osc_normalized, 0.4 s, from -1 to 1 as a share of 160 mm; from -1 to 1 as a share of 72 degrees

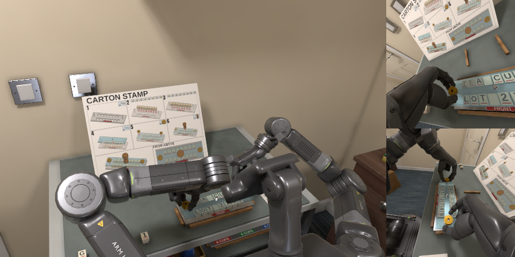R 452 -123 62, -45 18 -88, 36 93 1, 19, tips 16 23 124, 15 70 125, 6 44 72, -10 41 62, -22 40 57. L 448 81 61, 1 1 -100, -92 -39 -1, 18, tips 15 -29 125, 23 -62 125, 6 -62 125, -10 -43 56, -22 -42 51. Base. Camera -158 330 723, 78 -34 -52, -38 -93 4

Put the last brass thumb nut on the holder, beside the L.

[0.000, 0.005, 0.239, 0.000, 0.000, 0.000, 0.61, 0.000, 0.000, 0.000, 0.000, 0.000, 0.000, 0.000, 0.000, 0.000, 0.000, 0.000, 0.017, 0.000, 0.000, 0.000, 0.000, 0.000, 0.000, 0.000, 0.000, 0.000, 0.94, 0.000, 0.000, 0.000, 0.000, 0.000, 0.000, 0.000, 0.000, 0.000, 0.000, 0.000, 0.000, 0.000, 0.000, 0.000, 0.000, 0.000, 0.000]
